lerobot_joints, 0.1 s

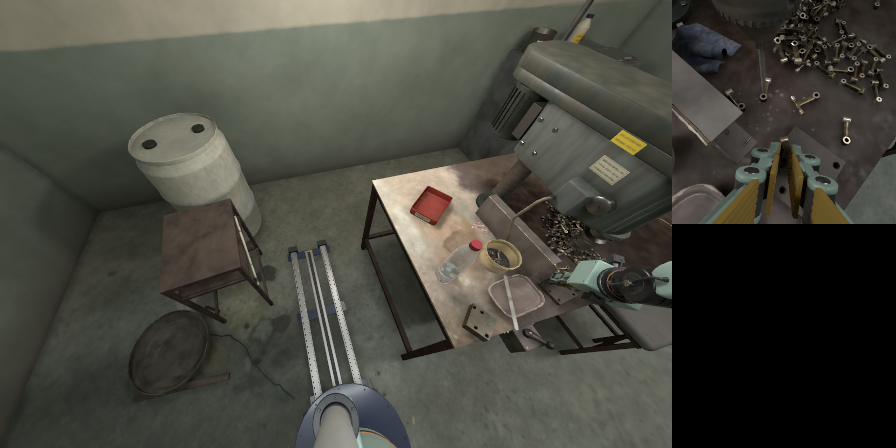R joints -21 55 107 139 12 25, 852 362 57, 37 29 -88, 62 -79 0, 11. Torso joints 143. Base. Camera -3 279 840, 14 55 -83, 97 -24 0
{"j1.pos": -20.8, "j2.pos": 54.8, "j3.pos": 107.2, "j4.pos": 138.6, "j5.pos": 11.9, "j6.pos": 25.2, "grip.pos": 6, "t1.pos": 142.7, "forward.pos": 0.0, "left.pos": 0.0, "turn_left.pos": 0.0}

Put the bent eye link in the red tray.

{"j1.pos": -20.8, "j2.pos": 54.8, "j3.pos": 107.2, "j4.pos": 138.6, "j5.pos": 11.9, "j6.pos": 25.2, "grip.pos": 0, "t1.pos": 142.7, "forward.pos": 0.0, "left.pos": 0.0, "turn_left.pos": 0.0}
